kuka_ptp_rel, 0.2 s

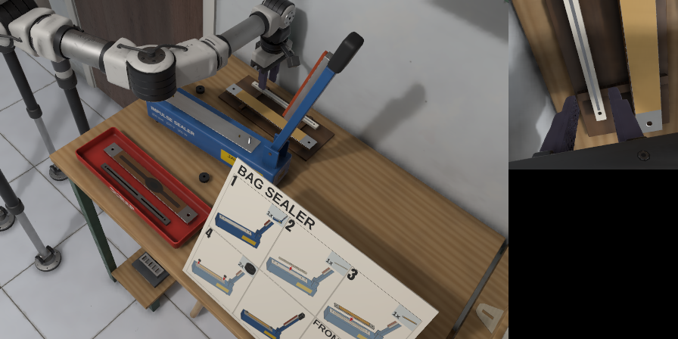R joints -2 91 -92 81 -88 88 -88, 673 406 864, 0 1 -100, -14 -99 -1, 34. Torso joints 611. Base. Camera 1092 -437 1725, -26 53 -81, 83 55 9

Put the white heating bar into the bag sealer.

PTP_REL {A1 -0.09, A2 -0.10, A3 -0.07, A4 -1.37, A5 -0.02, A6 -0.05, A7 -1.27}
